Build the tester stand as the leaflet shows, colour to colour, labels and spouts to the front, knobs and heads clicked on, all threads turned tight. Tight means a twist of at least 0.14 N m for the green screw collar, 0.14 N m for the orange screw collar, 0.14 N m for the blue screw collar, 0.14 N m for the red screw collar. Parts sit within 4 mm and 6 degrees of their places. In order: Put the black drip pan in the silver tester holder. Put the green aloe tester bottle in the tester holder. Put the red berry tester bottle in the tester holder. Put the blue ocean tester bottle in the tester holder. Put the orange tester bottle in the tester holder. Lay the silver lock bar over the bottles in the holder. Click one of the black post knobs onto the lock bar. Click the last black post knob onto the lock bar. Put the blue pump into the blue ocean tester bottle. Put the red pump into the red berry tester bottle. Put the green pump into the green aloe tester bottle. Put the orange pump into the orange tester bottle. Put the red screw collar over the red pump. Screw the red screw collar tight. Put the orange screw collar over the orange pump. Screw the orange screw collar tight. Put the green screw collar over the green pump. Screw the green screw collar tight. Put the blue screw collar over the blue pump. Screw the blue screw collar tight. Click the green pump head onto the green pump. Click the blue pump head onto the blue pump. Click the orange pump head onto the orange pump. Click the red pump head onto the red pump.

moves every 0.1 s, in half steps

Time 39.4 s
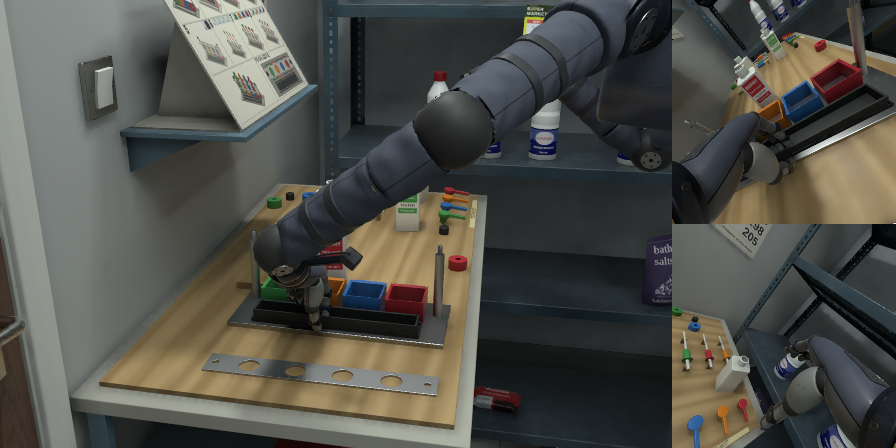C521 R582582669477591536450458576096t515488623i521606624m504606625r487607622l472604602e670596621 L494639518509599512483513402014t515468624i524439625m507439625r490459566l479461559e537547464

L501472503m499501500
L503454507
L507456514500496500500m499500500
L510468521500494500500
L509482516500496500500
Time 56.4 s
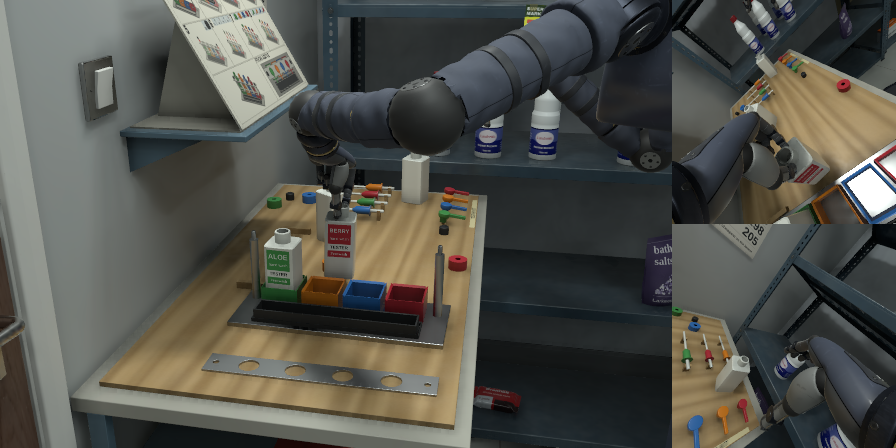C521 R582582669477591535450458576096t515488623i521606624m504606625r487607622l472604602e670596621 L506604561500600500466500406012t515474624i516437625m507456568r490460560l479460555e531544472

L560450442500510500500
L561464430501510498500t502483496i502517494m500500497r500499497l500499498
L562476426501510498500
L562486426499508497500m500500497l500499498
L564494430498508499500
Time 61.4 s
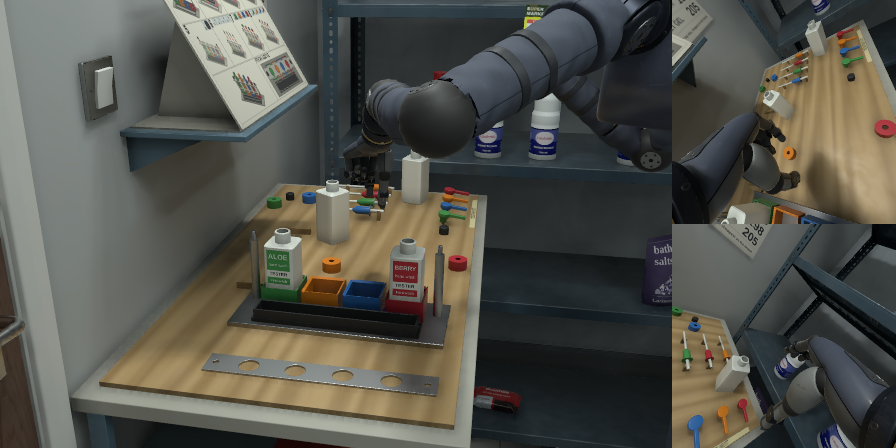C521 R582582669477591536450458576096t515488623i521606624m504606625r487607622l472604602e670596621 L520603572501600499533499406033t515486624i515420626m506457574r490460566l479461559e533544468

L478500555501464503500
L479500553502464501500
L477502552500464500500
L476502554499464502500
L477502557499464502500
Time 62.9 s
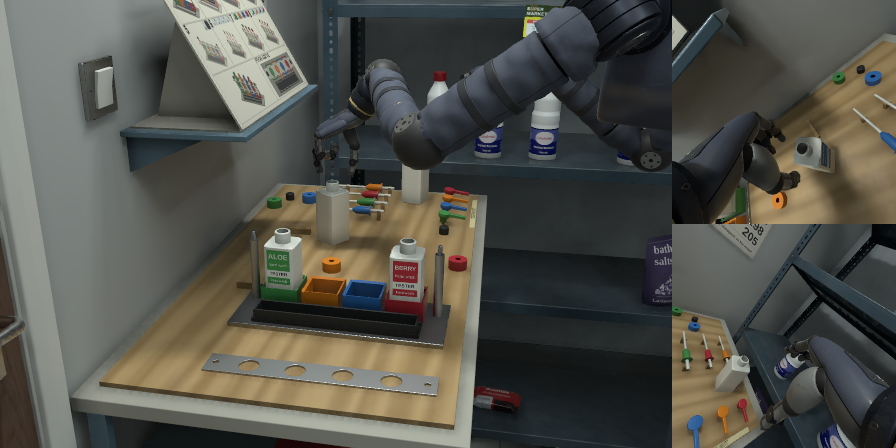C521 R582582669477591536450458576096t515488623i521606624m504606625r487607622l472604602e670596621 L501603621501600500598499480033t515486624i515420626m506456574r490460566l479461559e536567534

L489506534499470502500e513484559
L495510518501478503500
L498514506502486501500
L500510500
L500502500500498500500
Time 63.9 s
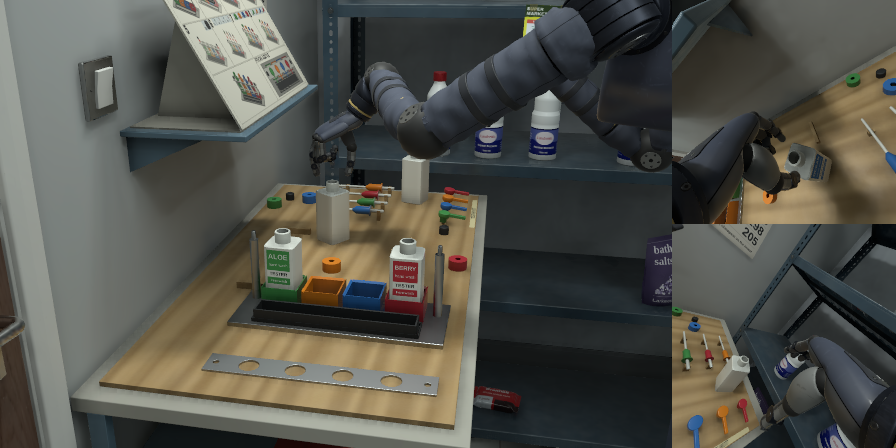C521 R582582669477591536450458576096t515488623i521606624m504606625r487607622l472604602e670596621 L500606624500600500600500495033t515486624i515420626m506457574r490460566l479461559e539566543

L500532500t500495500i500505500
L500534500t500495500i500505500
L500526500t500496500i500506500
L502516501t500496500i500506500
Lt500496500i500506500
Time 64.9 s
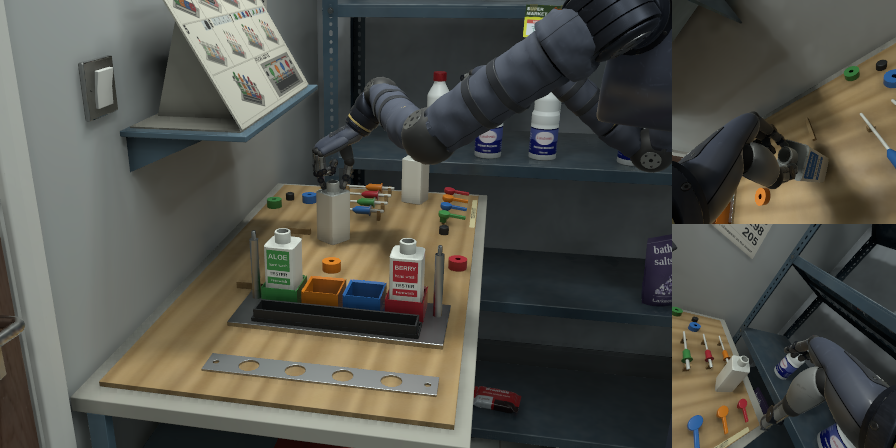C521 R582582669477591536450458576096t515488623i521606624m504606625r487607622l472604602e670596621 L500613625500600500600500495014t515475625i515436626m506457574r490460566l479461559e541568543

Lt500497499i500506498
Lt501490497i502511496m500500499r500500498l500500499
Lt501484495i503516493m501500497r500500497l500500497
Lt502481495i503517494
Lm500500497r500500497
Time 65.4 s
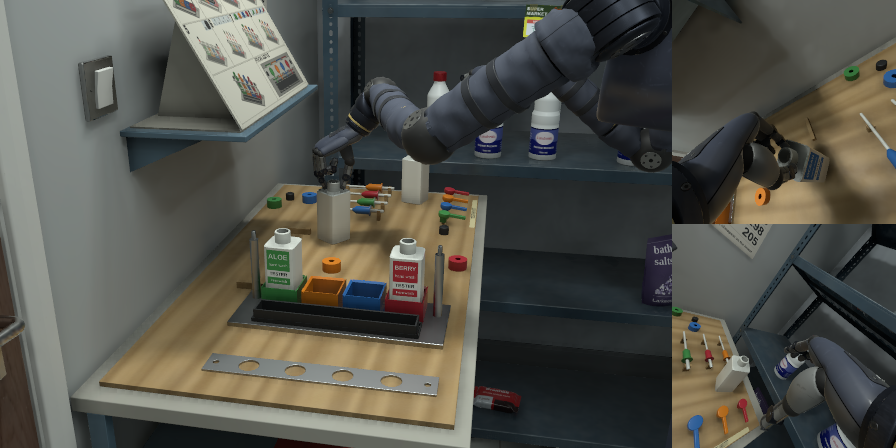C521 R582582669477591536450458576096t515488623i521606624m504606625r487607622l472604602e670596621 L500614625500600500600500495012t515475624i516438625m507456571r490460563l479460557e541568543

L501496498m500500497r500500497l501499498
L502484489500508500500m500500497l501499498
L504474479500516500500m500500497r500500497l501499498
L504476465500524500500m500500497l500500498
L506480456500532500500m500500497r500499497l500500498
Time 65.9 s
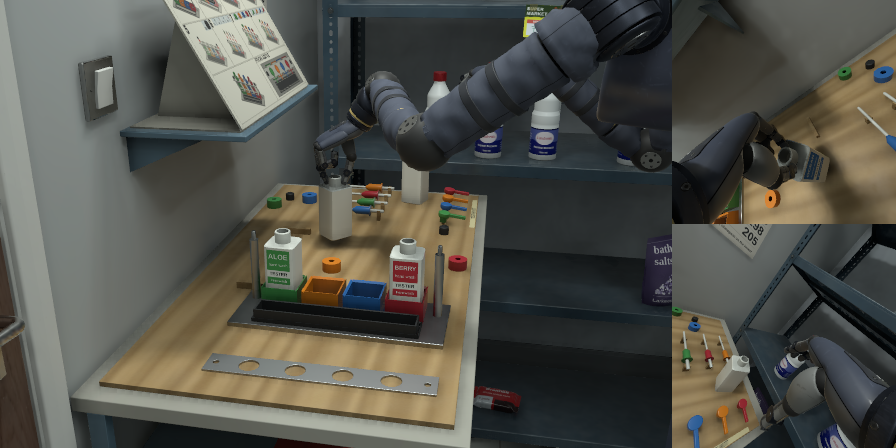C521 R582582669477591535450458576096t515488623i521606624m504606625r487607622l472604602e670596621 L501609619500600500598500481012t515474624i516438625m507456567r490460559l479459554e538569536

L505484453500536500500
L507486454500538500500m500500497r500499498l500499498
L507486454500538500500e477488422
L507488454500538500500e479484423
L508490452499536497500m500499499r499499499l500499499e484482427
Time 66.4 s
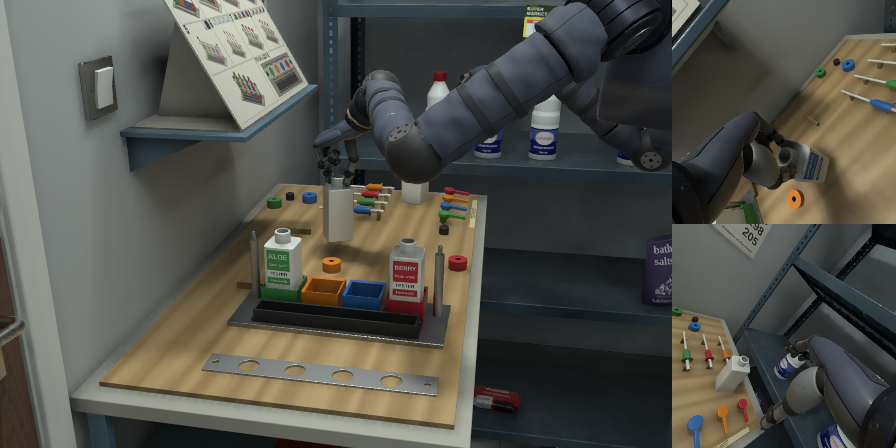C521 R582582669477591535450458576096t515488623i521606624m504606625r487607622l472604602e670596621 L503605606499600500585501447012t515474624i516438625m507456563r490459557l478459552e532567515

L507490454499536497500
L506488456500538500500
L507490457500538500500
L507490457501536498500
L507492457501536498500
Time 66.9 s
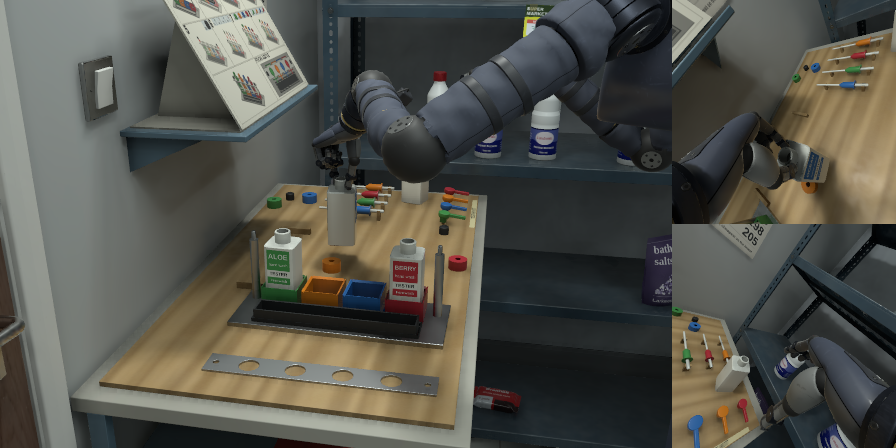C521 R582582669477591535450458576096t515488623i521606624m504606625r487607622l472604602e670595621 L505603594500600500562500421013t515474624i516438625m507455563r490458556l478458551e530561496

L506492458500536500500
L505492460500536500500
L505494460499538497500
L507496461499538497500
L507496461500536500500
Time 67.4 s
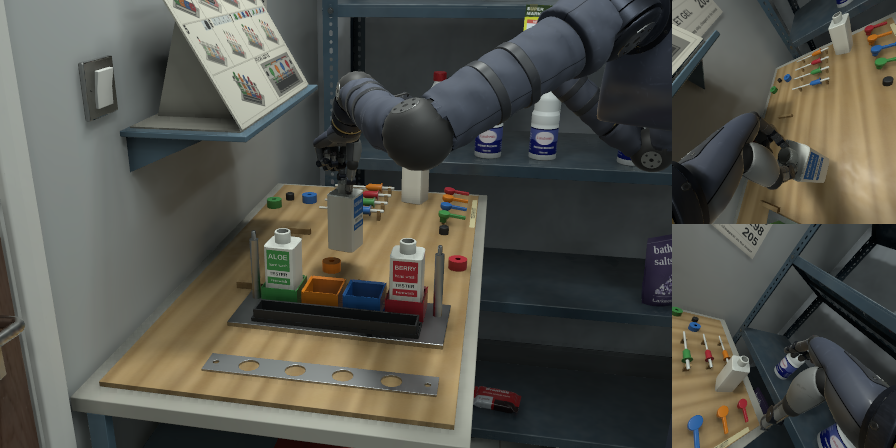C521 R582582669477591536450458576096t515488623i521606624m504606625r487607622l472604602e670595621 L506601583500600500530500405013t515474624i516438625m507455563r490458556l478458551e529552482

L507496461500536500500
L507496461500538500500
L505496460500538500500
L505496460500536500500
L506496458498536499500
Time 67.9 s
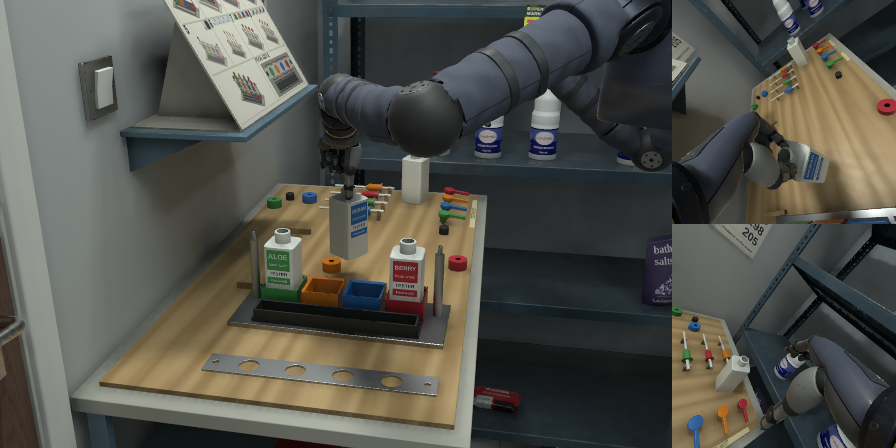C521 R582582669477591536450458576096t515488623i521606624m504606625r487607622l472604602e670595621 L508600572499600500496500400013t515474624i516438625m507455563r490458556l478458551e530546474

L508496455498538499500
L508494452500538500500
L509494451500538500500
L509494451498538499500
L508494448498536499500
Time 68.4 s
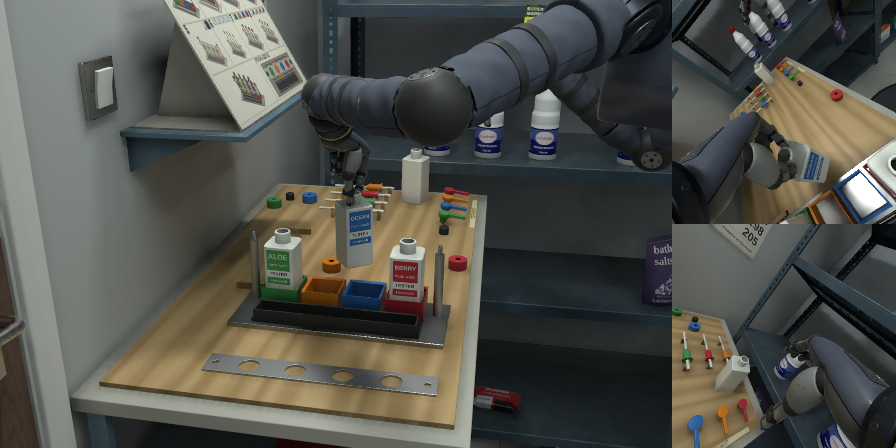C521 R582582669477591536450458576096t515488623i521606624m504606625r487607622l472604602e670595621 L510598558499600500461500408013t515474624i516438625m507455563r490458556l478458551e532541468

L511494445500536500500
L512494443500538500500
L511494445498538499500
L508496448498538499500
L507498450500536500500
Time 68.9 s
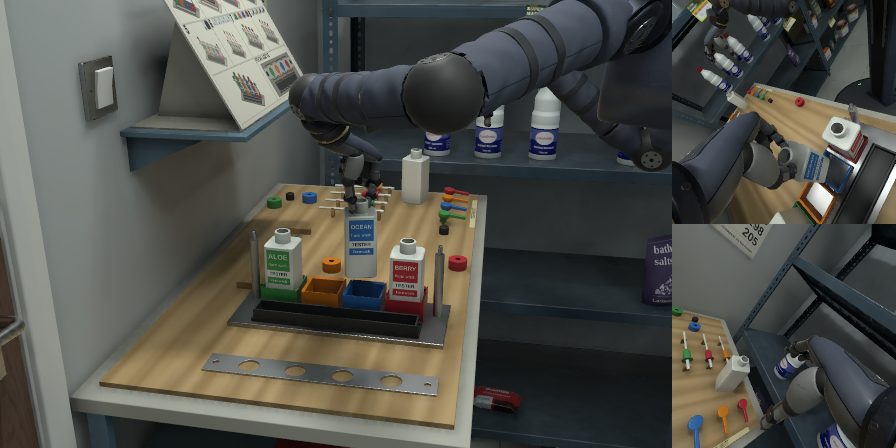C521 R582582669477591536450458576096t515488623i521606624m504606625r487607622l472604602e670595621 L513597543499600500431500428013t515474624i516438625m507455563r490458556l478458551e534536463

L506500458500536500500
L508502467498534499500
L504504479498528499500
L502508489498520499500
L501506498498510499500
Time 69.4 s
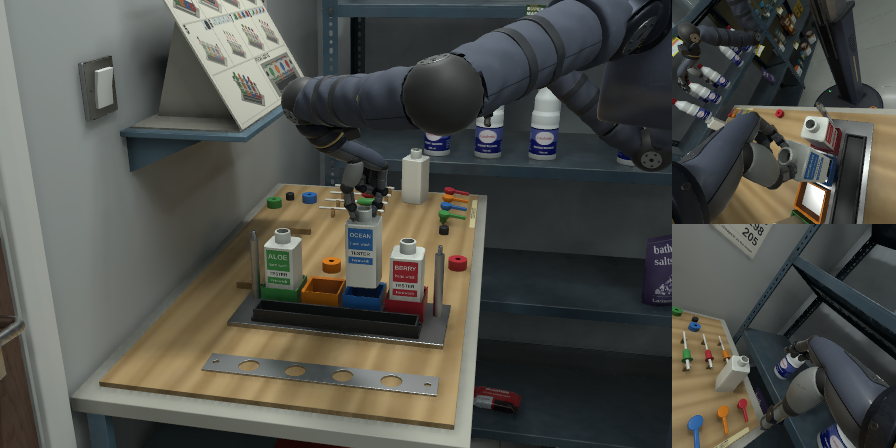C521 R582582669477591536450458576096t515488623i521606624m504606625r487607622l472604602e670595621 L514598537500600500415500447013t515474624i516438625m507455563r490458556l478458551e534536463

hold
L500500500
L501500498500500500500
hold
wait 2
L501502503500498500500
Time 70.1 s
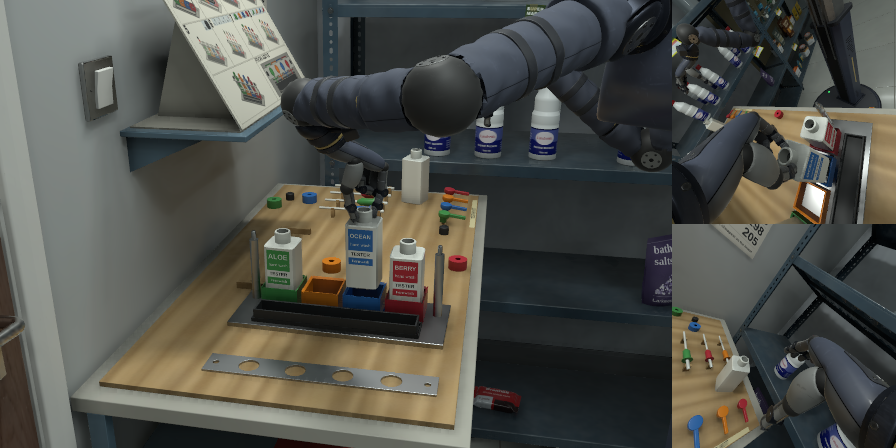C521 R582582669477591536450458576096t515488623i521606624m504606625r487607622l472604602e670595621 L514599537500600500415500448013t515474624i516438625m507455563r490458556l478458551e534536463

L502506504500496500500
L502512504
L502516501t503482495i502516495r500499499
L500520500
L500522500
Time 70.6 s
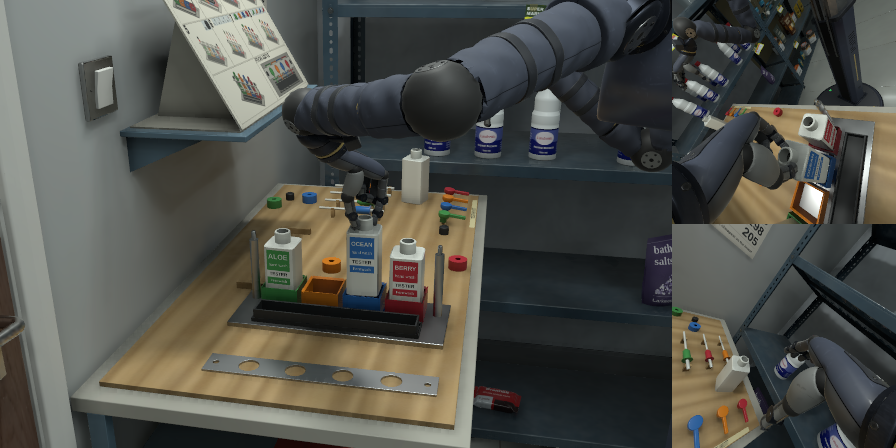C521 R582582669477591536450458576096t515488623i521606624m504606625r487607622l472604602e670595621 L514603537500600500416500446013t516474624i515437626m507455563r490457556l478458551e534538464

L502526501
L503532499501498503500
L503532499
L501526498501500503500
L501516498
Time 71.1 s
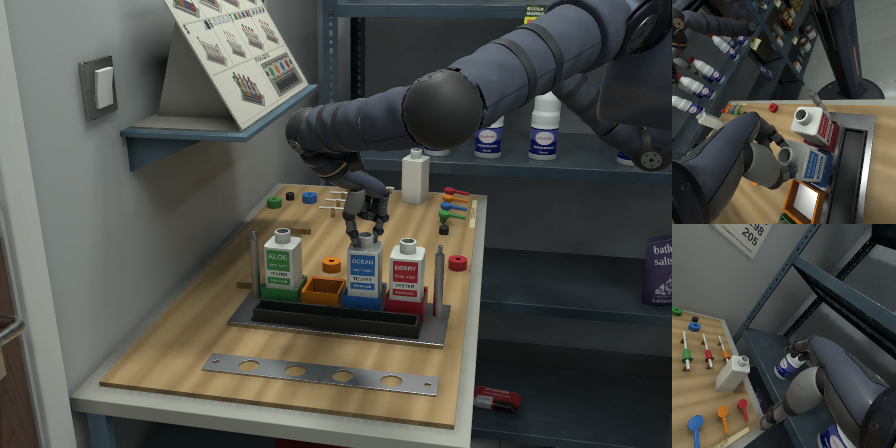C521 R582582669477591536450458576096t515488623i521606624m504606625r487607622l472604602e670595621 L515611537498600500416499446013t516474624i515437626m507455563r490457556l478458551e534541465

L503508499
L502504501
hold
L500500500
hold
Lt501483495i503517494
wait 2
Rm500499500
Ri498500500m500485500r500492501l500499501
Ri496500500m500453485r500462496l502480507
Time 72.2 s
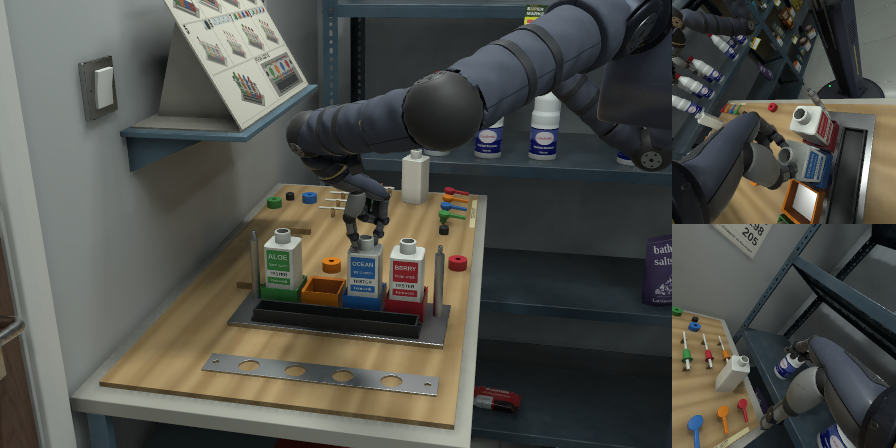C521 R582582669477591536450458576096t515488623i520606624m504598625r487602622l472603603e670595621 L515611537498600500416499446013t516474624i516438626m507455563r490457556l478458551e534541465

Ri495500500m501444465r502437471l505448499
Ri496500500m502456453r502445450l507437472
Rm502481463r502471450l505456452
Rr501494471l502485459
hold
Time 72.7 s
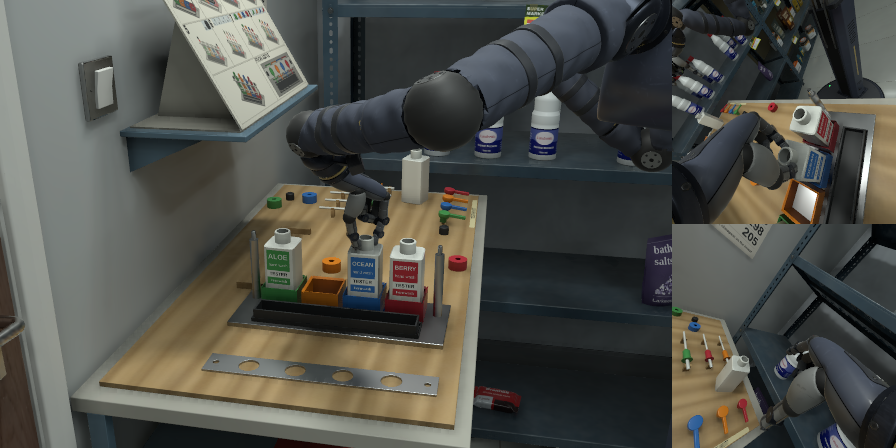C521 R582582669477591536450458576072t515488623i515605624m506544575r490540568l478539563e670595621 L515611537498600500416499446013t516474624i516438626m507455563r490457555l478458551e534541465

Rr501501497l500501495
R492504509498506499500t500508501i500487501m500500499l501500498e488498511 Lt500491498i501509497
R480512523493514496500t500512501i500483501r500500499e468490527 L500498500t500499500i500501500e497492501
R467520538489522495500t500513501i500485501e448484530 Lt500501500i500498500
R459530547487528494500t500513500i500487500e439478534 L499496502t500503500i500497500
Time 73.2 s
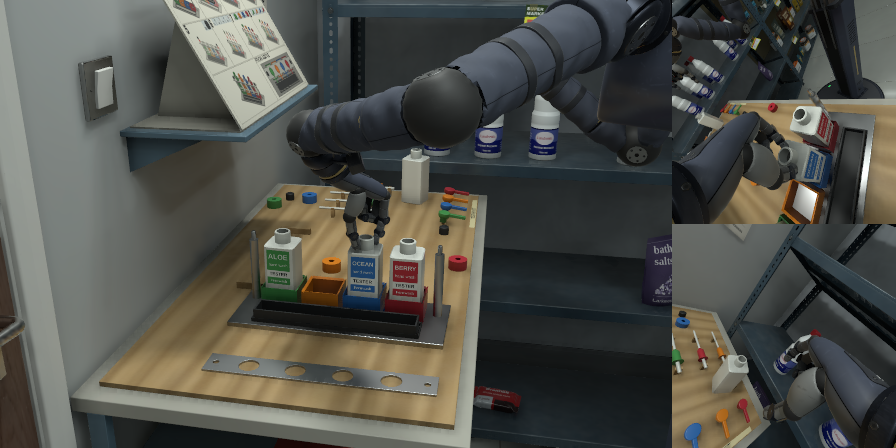C521 R577585675484593533459464584051t515500624i515589625m506544574r490540566l479539560e664594625 L515611537498600500416499446015t516476624i515436626m507455563r490457555l478458551e534540465

R453538553486530493500t500513500i500493500e437468544 L502484504501498498500t500504500i500497500
R451538556484532494500t500511500i500495500e438460550 L506462509503496495500t500507500i500491500m500500502r500501502l500501501
R446538553483532496500t500505500i500497500e434452552 L519456525507488490500m500501507r500502506l501502505
R439536548483532496500t499500500i500499500e427444548 L537468546511480483500t500503500m500502508r500501505l500501503
R442532540485532497500t500506500i500492500m500500499r500500499l500500499e421448524 L547480560515476481500t500499500m500501507r500501503l501502505
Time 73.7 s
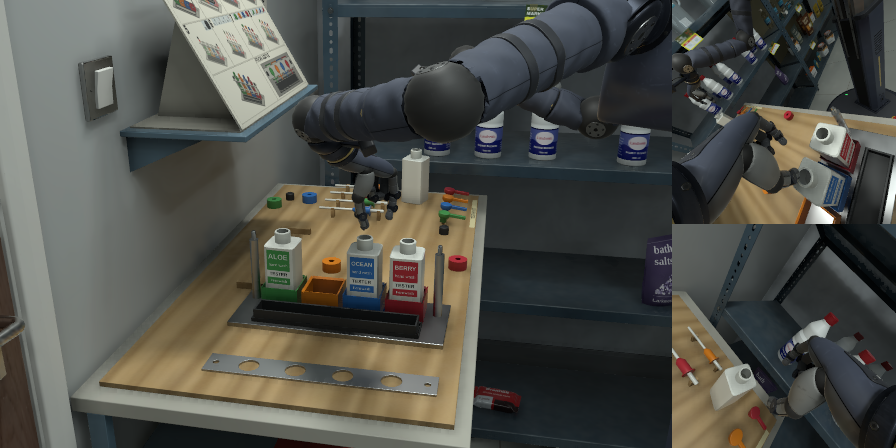C521 R562596688497598521486479597037t515511624i515581625m506544574r490540566l479539560e645582638 L521603545507599507423510437026t516482624i515426626m507457570r490459560l478459554e534538463

R450528524484532499500t500502500i500499500m500499500r500501500l500501500 L550486565518474481500t500497500m500500505r500501505l500500503
R461524508483530501500t501506500i500493500m500500499l500500499 L550488562521474480500t499498500r500501505
R471520500484530502500t500499500i499503500m500500501r500500501l500500501 L547490555521474480500l500500502
R478520500484530502500 L546494550521474483500
R486518503486530503500i500504500 L545498544522474486500m499500501
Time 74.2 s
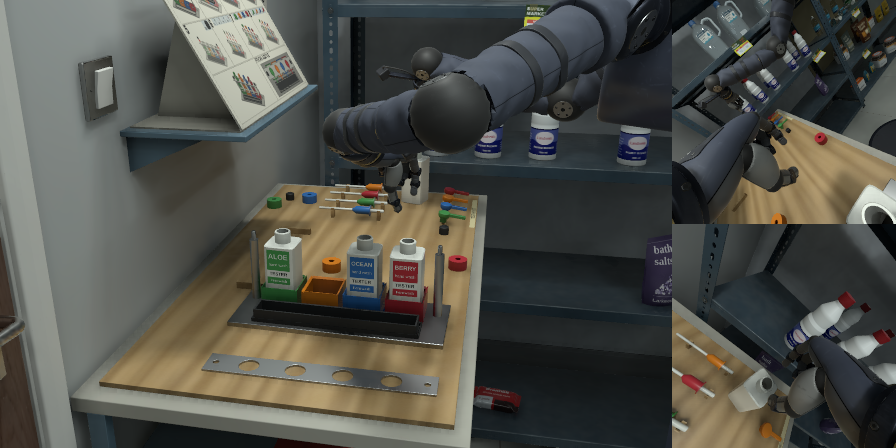C521 R553602690501600505515495599033t515514624i515579625m506544575r490540566l478539560e626571636 L535600562520594528444535425024t515480624i515426626m507457573r490460565l478460558e536541462

R493518500489524502500 L543500541522474486500r500500501l501500501
R497518498492516502500e484482502 L541500539524474485500m500500501
R500514500494510501500e494490506 L543500543523474487500l500501501
Rl500500499e498496503 L547500548524474489500l500501501
L552498556526474491500
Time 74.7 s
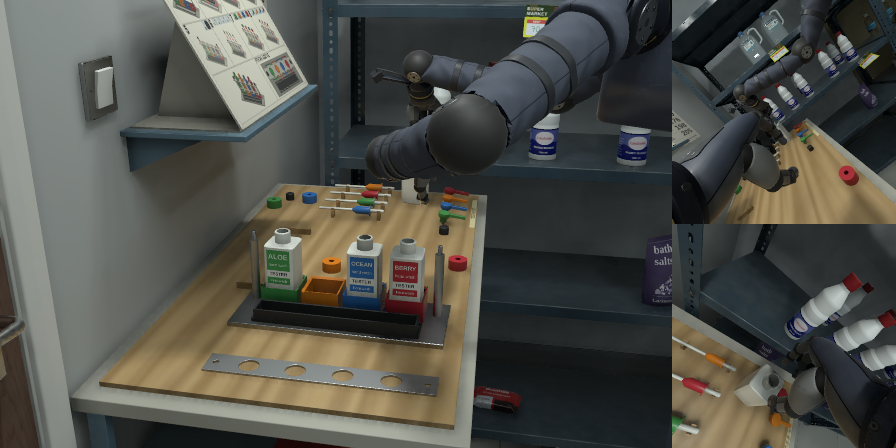C521 R553606690500600500527500596033t515513624i515580625m506544575r490540566l478539560e621567636 L547600575521582553469557424024t515480624i515426626m506457574r490460566l478461560e541547460

L554498563526474491500
L554498563526474491500
L549498557526474493500
L539502543522478496500
L524504526517482497500
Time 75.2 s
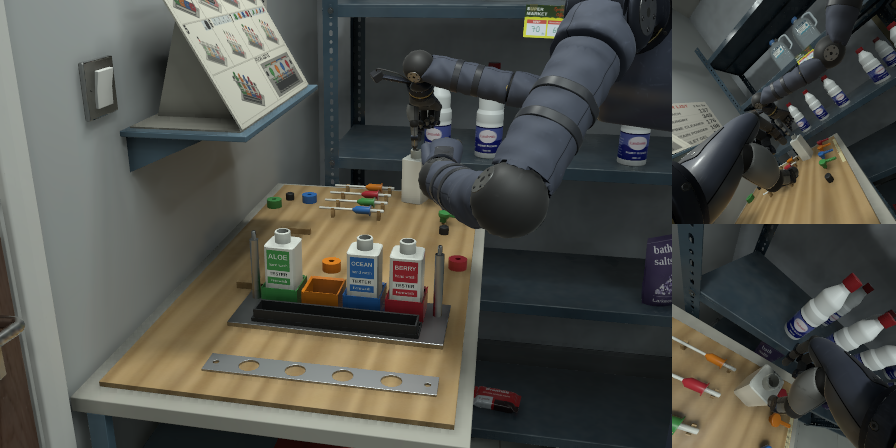C521 R553606690500600500526500596034t515513624i515580625m506544575r490540566l478539559e621567636 L559599590512567573490574434024t515480624i515426626m507457574r490460566l478461560e556569462

L511504509511488498500
hold
hold
hold
R500516500t500505500i500495500
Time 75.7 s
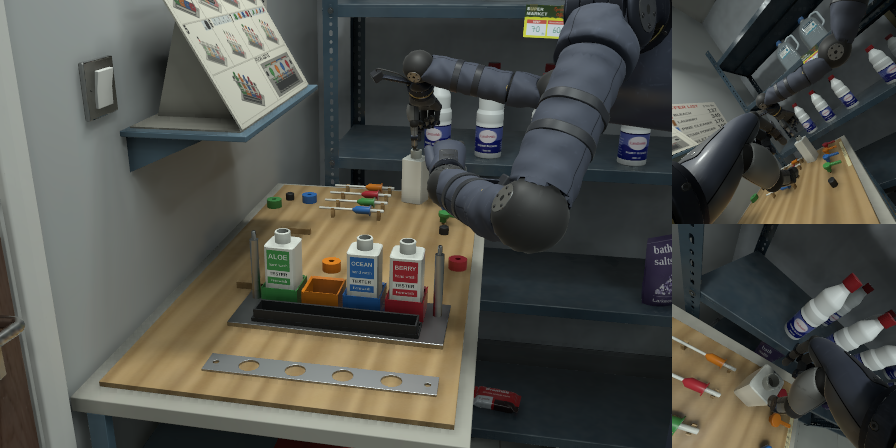C521 R553606690500600500526500596034t515513624i515580625m506544575r490540566l478539559e621567636 L559599591509564576493577436024t515480624i515426626m507457574r490460566l478461560e563574463

R500530500502498501500 L502500501
R500534500t500505500i500495500
R500526500t500504500i500495500e504500505
R500516500t500504500i500495500e503496509
R502508501t500504500i500495500e501498510
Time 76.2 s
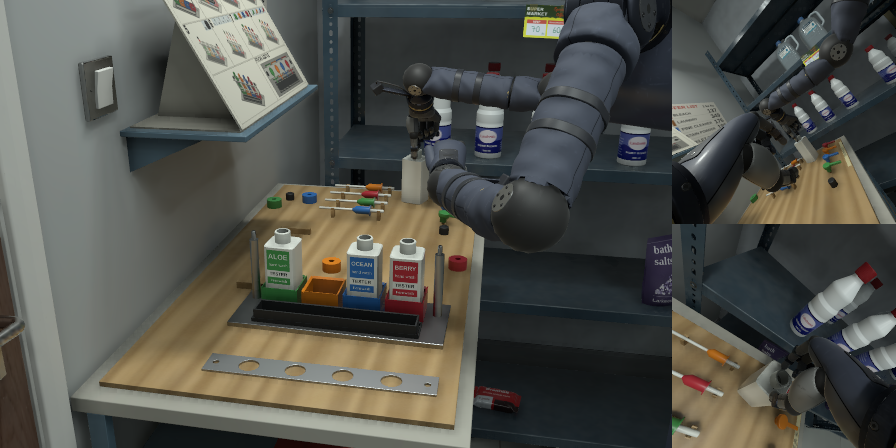C521 R552613690500600500526500597023t515520624i515572625m506544575r490540566l478539559e622568636 L559599591509564576492577436024t515480624i515426626m507457574r490460566l478461560e563574463

Rt500504500i500495500
Rt500504500i500495500
R500498500500500500500t500504500i500495500
Rt500504500i500495500
Rt500505500i500495500
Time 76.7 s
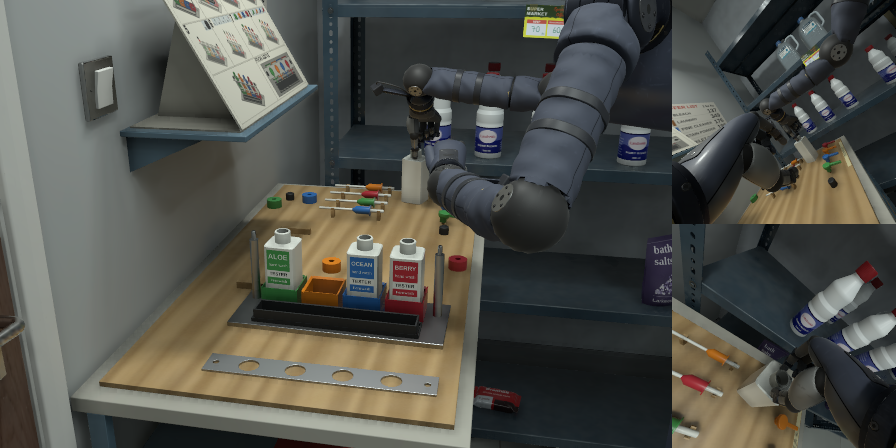C521 R553613690500600500526500597014t515525625i516566626m506544575r490540566l478539559e623568637 L559599591509564576492577436024t515480624i515426626m507457574r490460566l478461560e563574463

Rt500505500i500499500
R500500500t500506498i500494498m500500499r500500499
Rt501511497i502487496m500500497r500500497l501501498
Rt502516495i503481494
Ri503483494m500500497r500500497l501501497
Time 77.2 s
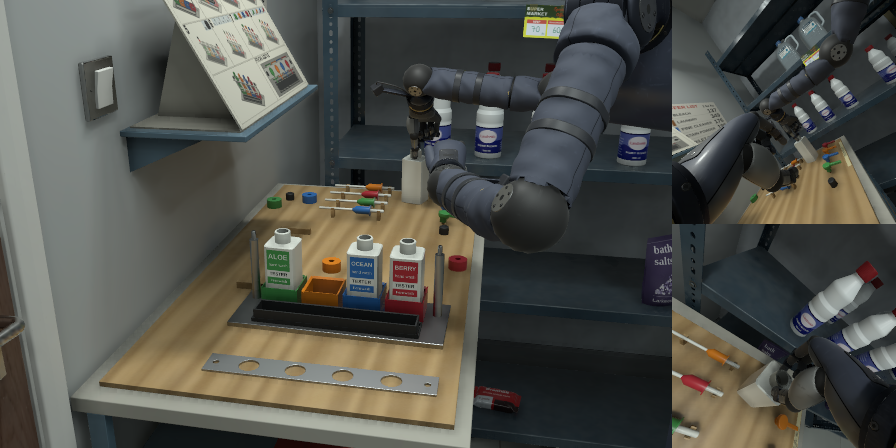C521 R553613690500600500526500597012t515527624i516564625m506544572r490540564l479540557e622568637 L559599591509564576492577436024t515480624i515426626m507457574r490460566l478461560e563574463

R500496500t501517495i502483494m500500497r500500497
R502482497500494500500m500500497r500500497l500500498
R503470492500486500500i502484495m500500497r500500497l500500498
R506472484500476500500
R510478478500468500500m500500497r500500497l500501498
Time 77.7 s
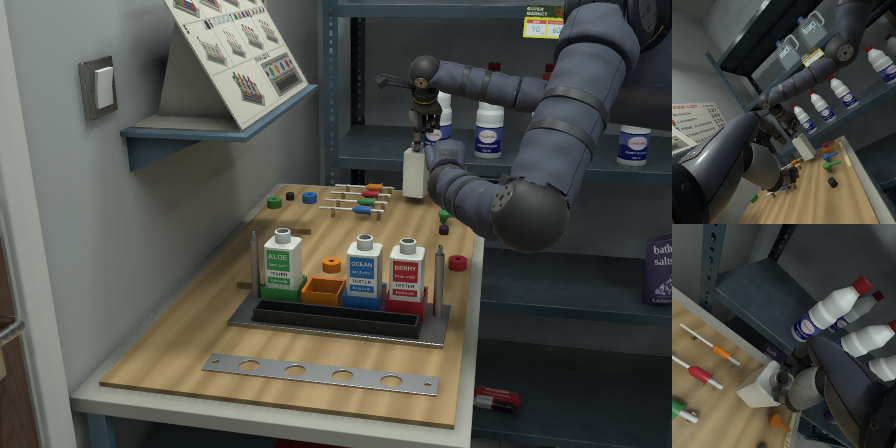C521 R553608688500600501512500599012t515527624i516564625m506544568r490540560l479540554e626570638 L559599591509564576492577436024t515480624i515426626m507457574r490460566l478461560e562574463

R512484472500464500500
R512490467498464499500
R512490465500466500500t502517495m500500497r500501498l500501498
R513488463500466500500
R516488462500464500500
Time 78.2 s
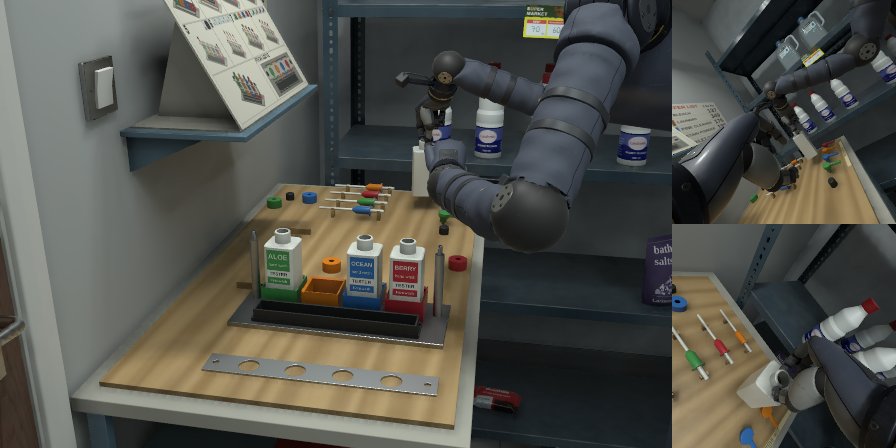C521 R557604678500600501478499598011t515528624i516564625m506544564r490541557l478542552e638578639 L559599591509564576492577436024t515480624i515426626m507457574r490460566l478461560e563574463

R517488461500464500500m500501498r500501499l500500499e547510519
R516488462498464499500e545504523
R515490467498464499500e539506517
R513490470500466500500r499502499
R513492473500466500500
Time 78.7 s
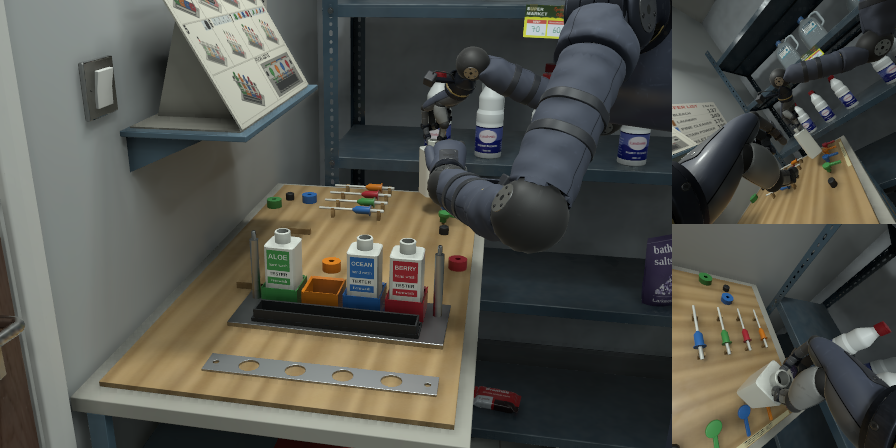C521 R561602669500600501447499585012t515528624i516564625m506545562r490542556l478542551e650581643 L559599591509564576492577436024t515480624i515426626m507457574r490460566l478461560e562574463

R511492476498466499500
R509494479497468501500
R507498486499474502500
R504500493500480500500
R502500497500488500500
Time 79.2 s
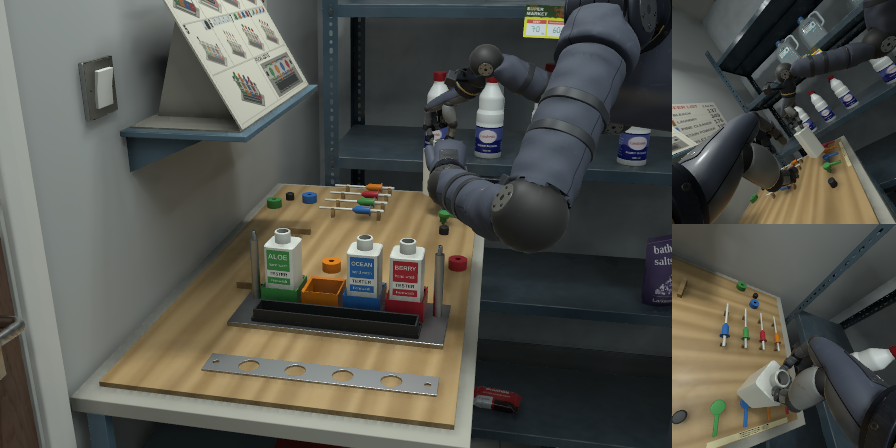C521 R563601664500600501428499569012t515528624i516564625m506545562r490543556l478542551e656581645 L559599591509564576492577436024t515480624i515426626m507457574r490460566l478461560e562574463

hold
R500500500
hold
hold
R508472503498492499500 L502476501
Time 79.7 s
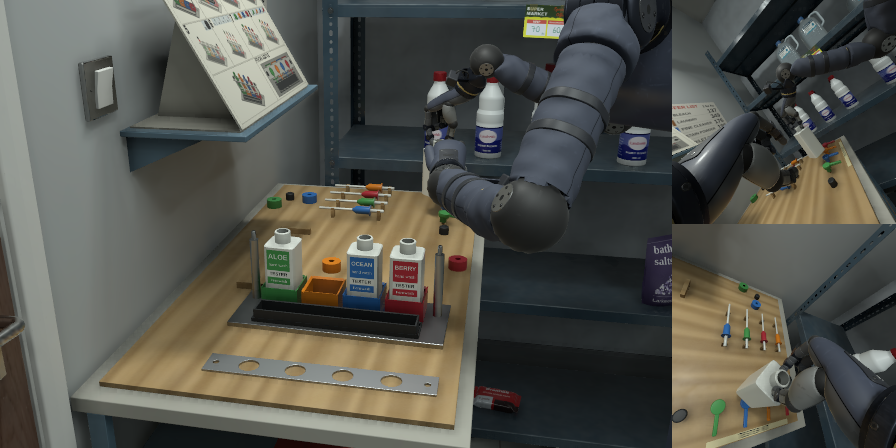C521 R563601664500600500427500568012t515528624i516564625m506545562r490543556l478542551e657581645 L559599591509564576493577436024t515480624i515426626m507457574r490460566l478461560e562574463

R518442505498480499500 L501452503
R533422508500472500500 L500448500
R544416510500468500500t503517495 L501456498
R547410512500466500500 L501472498
R547410512500466500500
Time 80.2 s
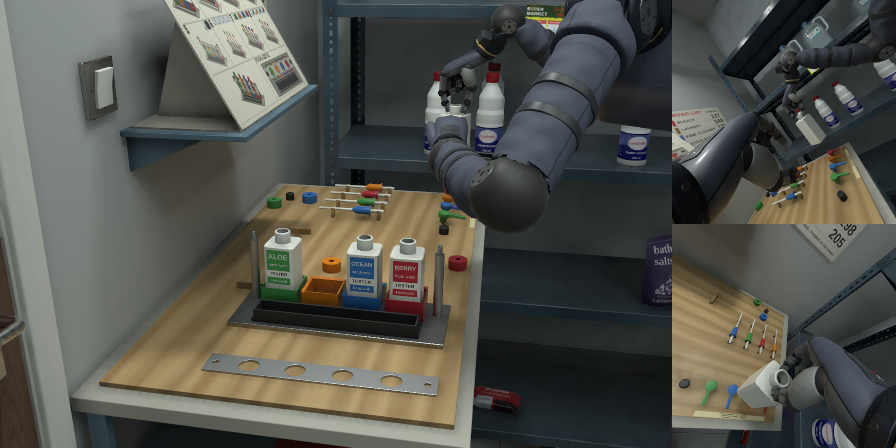C521 R573578667500600501411499545012t516528624i516564625m506545562r490543556l478542551e663573655 L559588591509564576492576436024t515480624i515426626m507457574r490460566l478461560e555567461

R544412510498466499500
R542420509498466499500
R532448507500472500500
R520478506499480502500
R509494504497490501500
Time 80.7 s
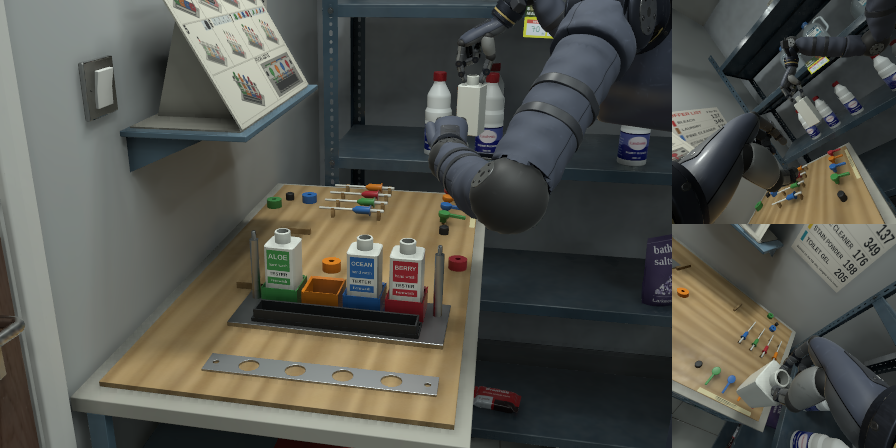C521 R582564669499600500402499521012t516528624i516564625m506545562r490543556l478542551e668565662 L559588591509564576492577436024t515480624i515426626m507457574r490460566l478461560e555567461

hold
hold
hold
B500500502
B500500507
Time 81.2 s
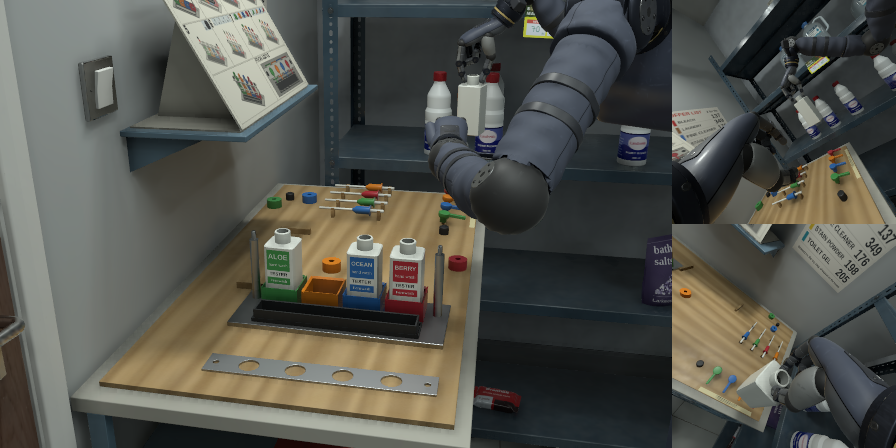C521 R581564669499600500402499521012t516528624i516564625m506545562r490543556l478542551e668565662 L559588591509564576493577436024t515480624i515426626m507457574r490460566l478461560e555567461

B500500515
B500500523
R498500496 B500500531
B500500538
L499500497 B500500545
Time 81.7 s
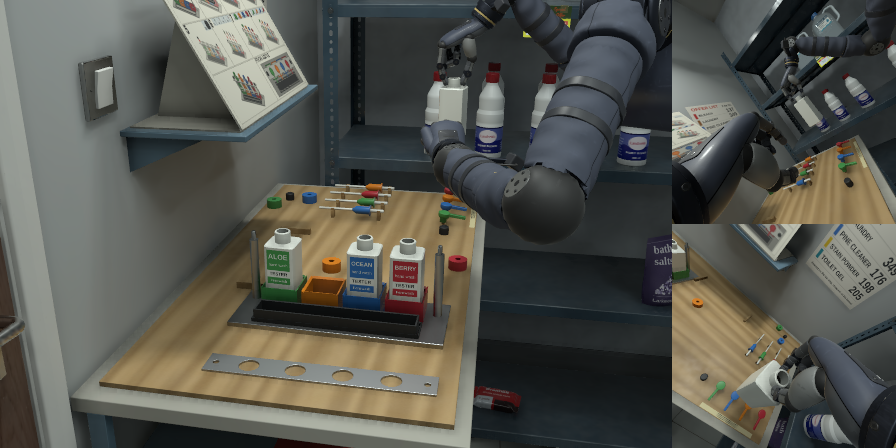C521 R567564660499600500400499510012t516528624i516564625m506545562r490543556l478542551e656565663 L554588580501564577500577436024t515480624i515426626m507457574r490460566l478461560e563567452

B500500552
B500500558
R498500499 B500500562
B500500567
B500500572
